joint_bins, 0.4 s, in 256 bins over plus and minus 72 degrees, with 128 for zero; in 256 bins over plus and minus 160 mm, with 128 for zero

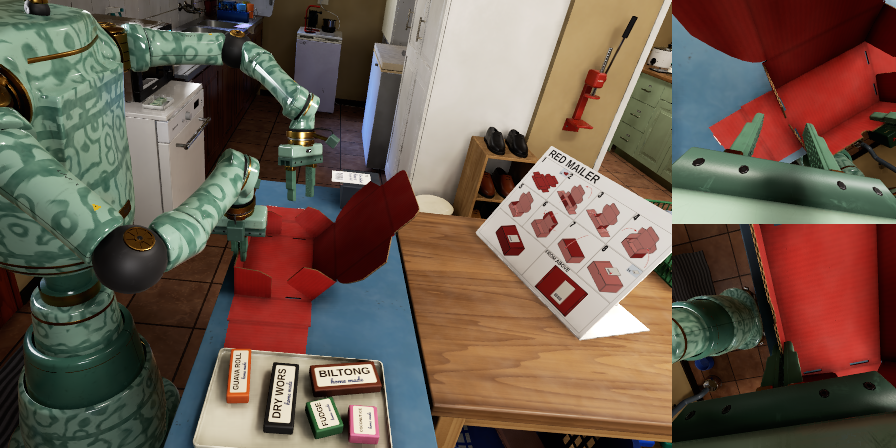R joints 64 27 -78 107 98 -104 18, 399 -52 56, 2 17 -99, 100 1 2, 3. L joints 96 37 -105 92 116 -72 33, 515 140 118, 8 -26 -96, -64 -75 15, 55. Torso joints 406. Base. Camera 522 -878 628, 8 86 -50, 99 -2 12

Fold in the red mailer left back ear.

128 128 128 128 128 128 128 0 126 108 131 104 143 97 75 177 128 128 128 128
